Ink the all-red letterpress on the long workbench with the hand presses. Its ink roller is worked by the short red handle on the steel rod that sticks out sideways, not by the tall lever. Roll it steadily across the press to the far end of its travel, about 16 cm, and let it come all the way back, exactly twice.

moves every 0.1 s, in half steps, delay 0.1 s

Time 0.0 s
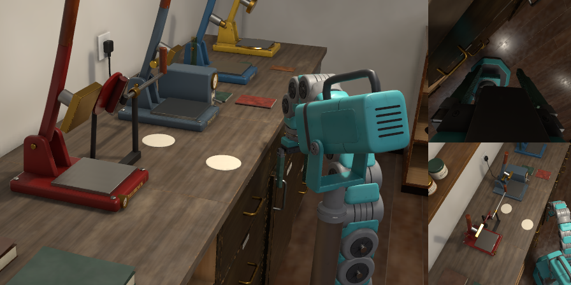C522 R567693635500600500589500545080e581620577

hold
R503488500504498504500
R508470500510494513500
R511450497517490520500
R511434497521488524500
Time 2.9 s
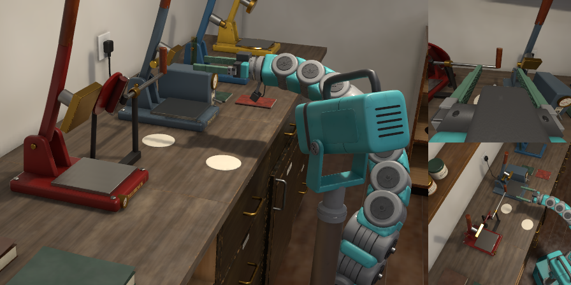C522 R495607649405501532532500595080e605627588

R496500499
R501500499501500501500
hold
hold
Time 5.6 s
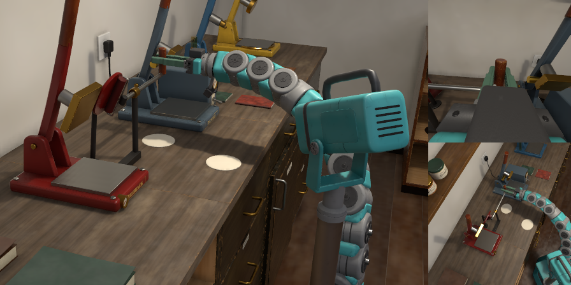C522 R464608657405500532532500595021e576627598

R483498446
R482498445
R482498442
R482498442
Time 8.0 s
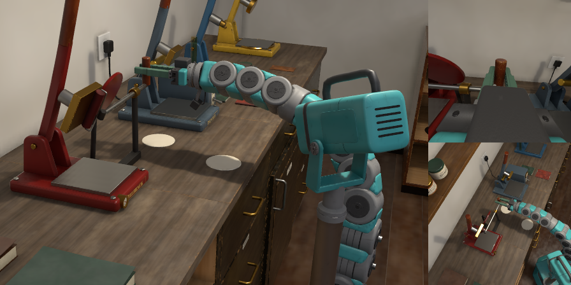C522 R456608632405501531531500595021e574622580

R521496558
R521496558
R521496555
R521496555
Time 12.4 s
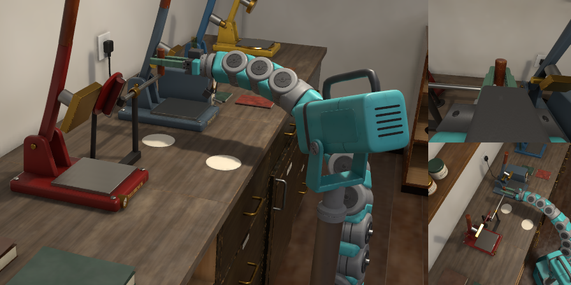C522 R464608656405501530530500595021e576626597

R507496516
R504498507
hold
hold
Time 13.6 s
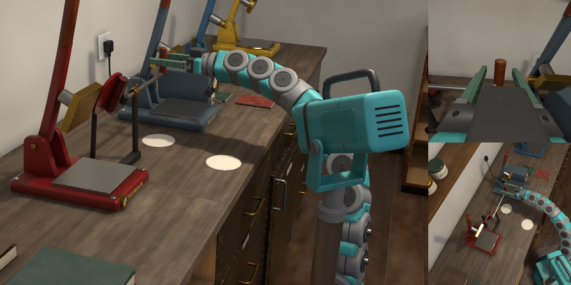C522 R465608659405500531531501595058e576627599

R506498497500500500522
R521498493
R540496486
R565496478
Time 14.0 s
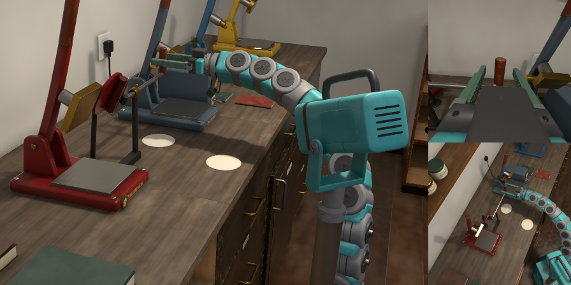C522 R468608658405500532532501595066e578627599

R581498473
R589496471
R584500471
R574498472
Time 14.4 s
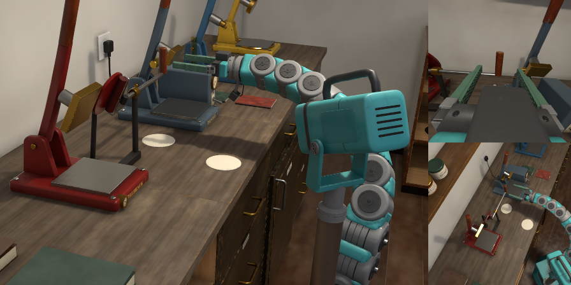C522 R485607652405499532532501595080e594627594

R557500480
R531498492
hold
hold
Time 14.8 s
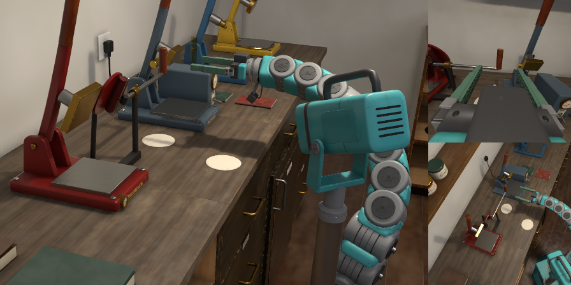C522 R495607649405500532532501595080e605628589

hold
R503498500
hold
hold
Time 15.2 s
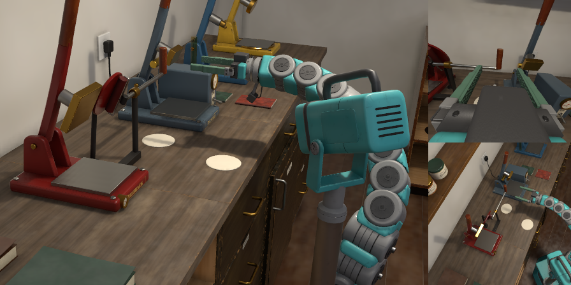C522 R495607649405500532532501595080e604628589

hold
hold
hold
hold
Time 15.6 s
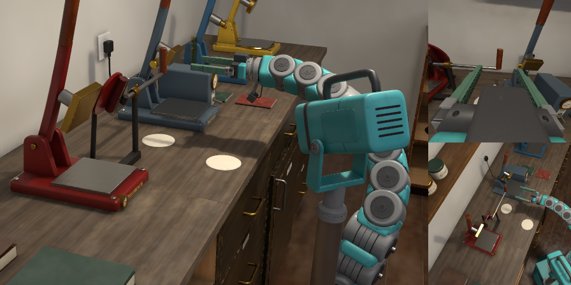C522 R495607649405500532532501595080e604628589

done
